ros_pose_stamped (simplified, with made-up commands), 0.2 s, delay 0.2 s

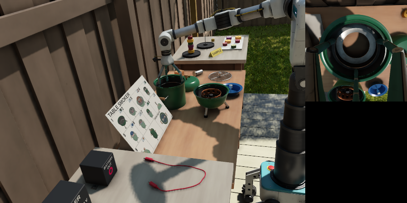R 710 -228 857, 1 0 -100, -53 -85 0, 150, tips 0 -82 200, 70 40 201, -70 40 201. Base. Camera 224 1245 1578, 34 -81 -47, -94 -32 -14
pose: {position: {x: 0.7098, y: -0.2276, z: 0.8569}, orientation: {x: 0.961, y: -0.275, z: 0.004, w: 0.000}}
gripper: {position: 0.1497}
thumb: {thumb_x: 0.0000, thumb_y: -0.0824, thumb_z: 0.2003}
index: {index_x: 0.0697, index_y: 0.0404, index_z: 0.2007}
middle: {middle_x: -0.0700, middle_y: 0.0402, middle_z: 0.2009}
base: {forward: 0.0000, left: 0.0000, turn_left: 0.000}

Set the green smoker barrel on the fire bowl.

pose: {position: {x: 0.7094, y: -0.2276, z: 0.8573}, orientation: {x: 0.961, y: -0.275, z: 0.004, w: 0.000}}
gripper: {position: 0.1749}
thumb: {thumb_x: 0.0000, thumb_y: -0.1110, thumb_z: 0.1935}
index: {index_x: 0.0988, index_y: 0.0570, index_z: 0.1928}
middle: {middle_x: -0.0992, middle_y: 0.0572, middle_z: 0.1920}
base: {forward: 0.0000, left: -0.0001, turn_left: 0.000}
